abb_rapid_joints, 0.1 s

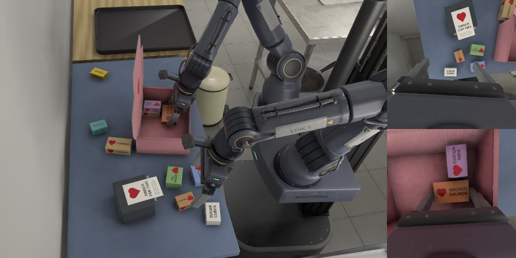R joints -7 35 23 110 -64 46 75, 475 -72 22, 35 -2 -94, -6 -100 1, 88. L joints 22 -2 15 106 -17 55 -9, 427 320 173, 34 -3 -94, -9 -100 0, 110. Torso joints 306. Base. Camera 523 818 926, -10 -66 -74, -99 7 7
T_ROB_R: MoveAbsJ [-7.0,35.0,22.8,110.4,-63.8,45.9,74.5], vmax, fine, tool0;
T_ROB_R: g_MoveTo 88.0;
T_ROB_L: MoveAbsJ [22.2,-2.1,14.6,105.6,-16.9,54.7,-9.0], vmax, fine, tool0;
T_ROB_L: g_MoveTo 110.0;
Set_torso [306.2];
Set_base [0.0,0.0,0.0];

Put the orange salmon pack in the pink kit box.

T_ROB_R: MoveAbsJ [-7.0,34.9,22.9,110.4,-63.7,46.0,74.4], vmax, fine, tool0;
T_ROB_R: g_MoveTo 91.1;
